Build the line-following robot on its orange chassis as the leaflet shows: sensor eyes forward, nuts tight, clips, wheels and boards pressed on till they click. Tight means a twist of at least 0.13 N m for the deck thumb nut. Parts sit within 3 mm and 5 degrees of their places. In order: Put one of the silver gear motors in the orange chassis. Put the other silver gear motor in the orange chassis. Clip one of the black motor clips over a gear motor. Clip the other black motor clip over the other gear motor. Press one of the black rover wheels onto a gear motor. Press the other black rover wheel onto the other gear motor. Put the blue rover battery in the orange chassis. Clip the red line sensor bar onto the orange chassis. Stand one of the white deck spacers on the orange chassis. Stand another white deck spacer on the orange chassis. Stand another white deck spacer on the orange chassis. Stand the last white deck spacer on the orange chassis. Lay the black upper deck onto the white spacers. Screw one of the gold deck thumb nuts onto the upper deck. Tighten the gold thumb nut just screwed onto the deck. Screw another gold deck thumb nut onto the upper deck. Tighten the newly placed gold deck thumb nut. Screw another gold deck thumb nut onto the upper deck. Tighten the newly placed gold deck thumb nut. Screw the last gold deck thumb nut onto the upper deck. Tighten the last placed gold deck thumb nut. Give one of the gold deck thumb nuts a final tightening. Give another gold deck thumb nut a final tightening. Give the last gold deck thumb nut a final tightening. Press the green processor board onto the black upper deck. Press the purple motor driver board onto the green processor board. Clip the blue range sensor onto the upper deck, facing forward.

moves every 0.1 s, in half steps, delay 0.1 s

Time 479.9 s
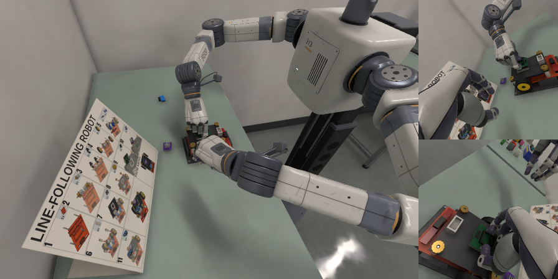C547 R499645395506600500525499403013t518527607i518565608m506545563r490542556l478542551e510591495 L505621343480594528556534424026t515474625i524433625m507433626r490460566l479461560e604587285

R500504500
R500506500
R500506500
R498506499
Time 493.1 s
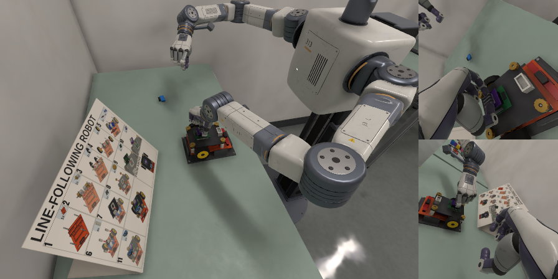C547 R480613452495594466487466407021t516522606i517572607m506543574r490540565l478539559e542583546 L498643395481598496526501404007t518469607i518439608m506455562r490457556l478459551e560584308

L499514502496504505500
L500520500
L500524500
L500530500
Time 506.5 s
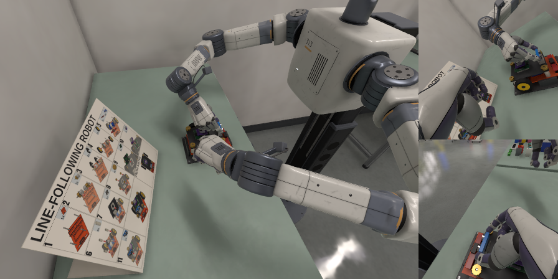C547 R515640398557581515524501403031t516515624i515576625m507544564r490543556l478542551e511600488 L505621343479594527556534424015t517475606i517431607m506457574r490460566l479460559e604583285

R500496500t499501500m500500506r500499503l501498505
R499470502t499503500m500500505r500497504l501499503
R493442510498502505500t500502500r500498504e494468519
R475432537489514524500l500500502e501454571
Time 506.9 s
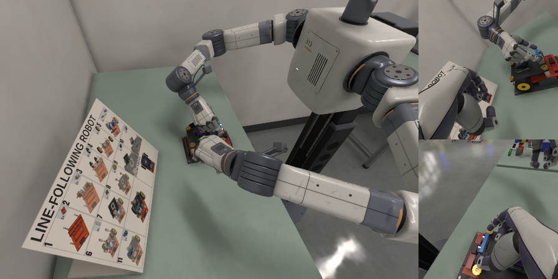C547 R515637398557581515524501403035t515512624i515581625m507544572r490541562l478540556e511599489 L505621343480594527556534424015t517475606i517431607m506457574r490460566l479460559e604583285

R456438568480528544500m500500501r500500502e521452625
R448458586472538553500r500500502
R447476590467540555500l501500501 L501498503500500500500
R444488591461542553500
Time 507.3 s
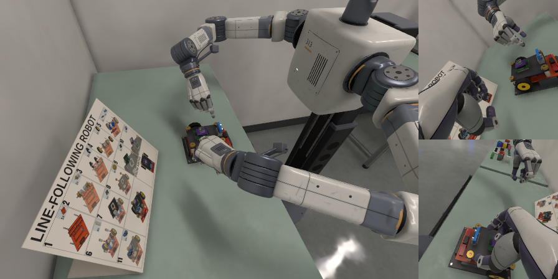C547 R506626409535594496508493401035t515513624i515581625m507544574r490540565l478540558e515590510 L505621343479594527556534424015t517475606i517431607m506457574r490460566l479460559e604583285

R439488593462538546500
R428488602473528532500l500499501
R422488601486514516500e555492558
R427490590e530488531
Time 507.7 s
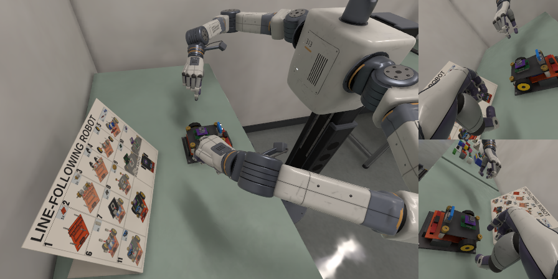C547 R492623428499595468489468406035t515513624i515581625m507544574r490540566l479540559e533591537 L505621343479594527556534424015t517475606i517431607m506457574r490460566l479460559e604583285

R440492570499500502500 L498502499
R468494538
R490498513
hold
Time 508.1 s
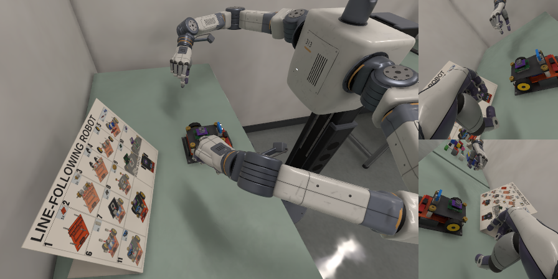C547 R480621442495594466488466407035t515513624i515581625m507544574r490540566l479539560e537589541 L505621343480594527556534424015t517475606i517431607m506457574r490460566l479460559e604584285

hold
hold
hold
hold
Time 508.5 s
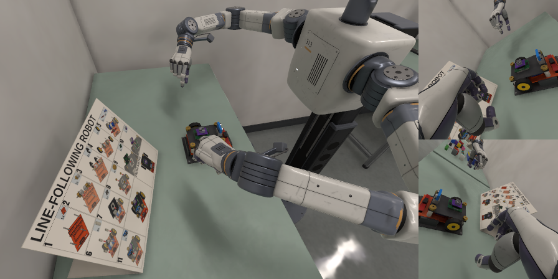C547 R480621443495594466488466407035t515513624i515581625m507544574r490540566l479539560e537589541 L505621343480594527556534424015t517475606i517431607m506457574r490460566l479460559e604584285

hold
hold
hold
hold
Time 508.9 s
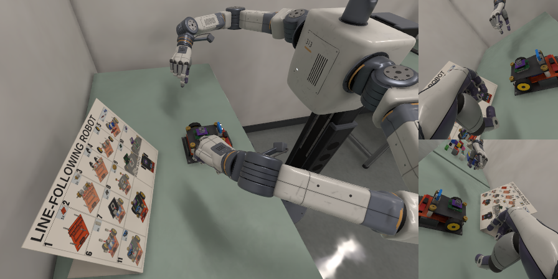C547 R480621443495594466488466407035t515513624i515581625m507544574r490540566l479539560e537589541 L505621343480594527556534424015t517475606i517431607m506457574r490460566l479460559e604584285

hold
hold
hold
hold
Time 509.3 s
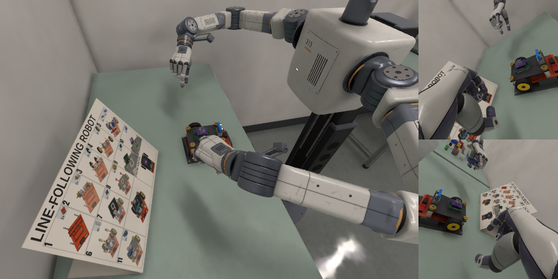C547 R480621443495594466488466407035t515513624i515581625m507544574r490540566l479539560e537589541 L505621343480594527556534424015t517475606i517431607m506457574r490460566l479460559e604584285

done
